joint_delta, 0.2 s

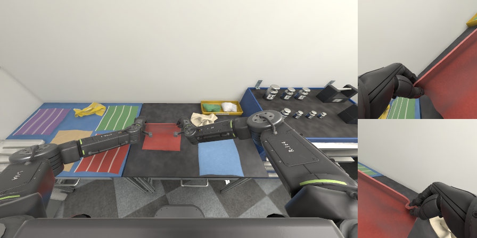R joints 72 18 -121 82 -10 -48 138, 593 0 916, 36 34 -87, 92 -1 38, 0, tips 13 30 105, 22 40 105, 5 39 106, -9 36 47, -18 35 43. L joints 51 46 -88 92 -10 -49 93, 595 216 917, 39 5 -92, -92 0 -39, 0, tips 12 -33 106, 20 -43 106, 4 -42 106, -8 -36 47, -18 -35 43. Torso joints 861. Base. Head 0 50. Camera 132 1 1526, 64 0 -77, 0 -100 0

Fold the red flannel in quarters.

R486502499525485455496500t501519493i495491496m499492495r500500500l500500500 L473516505519450505530501t502480492i497510496m500508495r500500500l500500500 B500500500 E501500
